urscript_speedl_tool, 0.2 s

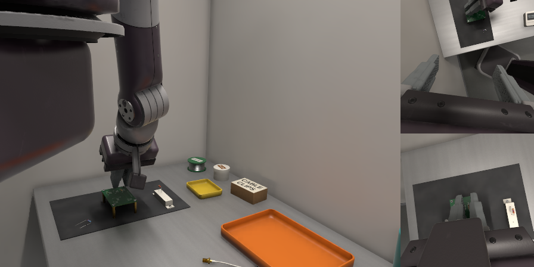R -159 261 613, -32 80 51, 86 2 51, 13. L -357 26 567, 38 92 10, 13 5 -99, 94. Camera 314, 1 25 97, 100 -3 0

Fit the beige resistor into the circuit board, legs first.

speedl(in_tool([0.039, 0.004, -0.109, 0.01, -0.01, 0.00]), a=5) # right
rq_move(152) # right
speedl(in_tool([0.000, 0.000, 0.000, 0.00, 0.00, 0.00]), a=5) # left
rq_move(0) # left
